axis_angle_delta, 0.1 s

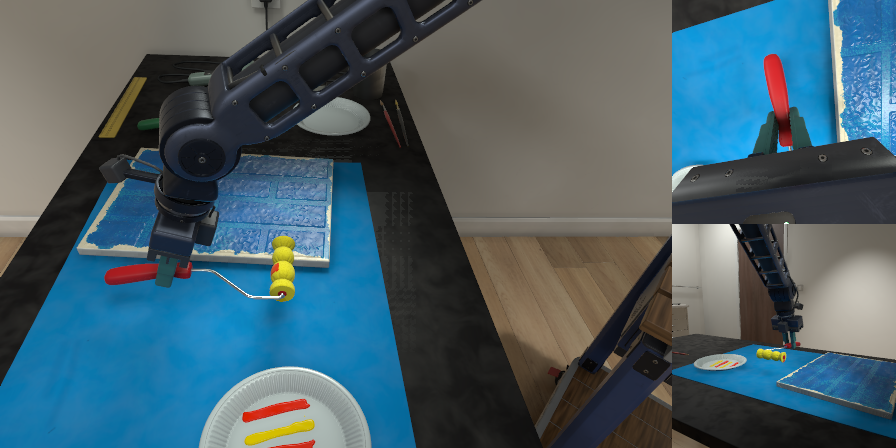R 825 645 74, 23 23 -95, 71 -70 0, 17. Camera 392 831 541, 47 -59 -66, -75 -66 6

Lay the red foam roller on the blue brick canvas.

position: 2.4 -1.5 0.2; rotation: 0.02 0.04 -1.00 0.5; gripper: 0.0
